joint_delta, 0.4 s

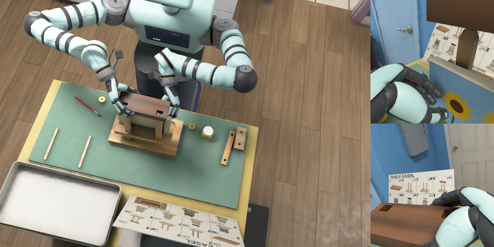R joints 103 72 -59 118 92 -52 119, 524 -25 321, 0 84 -54, 100 -1 -1, 60, tips 13 4 105, 20 76 106, 5 76 105. L joints 121 48 -84 131 118 -141 -121, 489 69 201, 64 -30 -71, -43 -90 0, 14, tips 13 -26 105, 20 -53 105, 6 -53 105. Torso joints 159. Base. Camera 999 161 1312, -41 -1 -91, -21 97 9

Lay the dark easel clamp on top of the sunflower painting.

R482500498513472510510486t501523498i499489500m499487499 L500500500500500500500501t500500500i500500500m500500500 B500500500
